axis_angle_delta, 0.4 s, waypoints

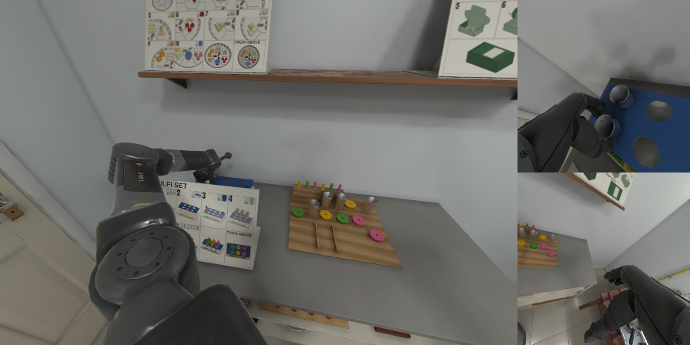R 350 -234 587, 0 0 -100, 100 0 0, 96, tips 15 -12 123, 21 106 124, 4 106 125, -13 107 122, -28 104 102. L 288 771 95, 0 0 -100, 9 -100 0, 38, tips 14 -19 124, 23 -72 125, 6 -72 125, -10 -43 58, -22 -41 52. Base. Head 50 35. Camera 46 69 664, 52 63 -58, 77 -64 0

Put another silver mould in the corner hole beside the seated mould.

right position: 0.0 0.1 0.0; rotation: -0.83 0.54 0.10 0.1
left position: 0.0 0.0 0.0; gripper: 4.1; thumb: 0.0 0.2 0.0; index: 0.0 -0.2 0.0; middle: 0.0 -0.2 0.0; ring: 0.0 0.0 0.0; little: 0.0 0.0 0.1
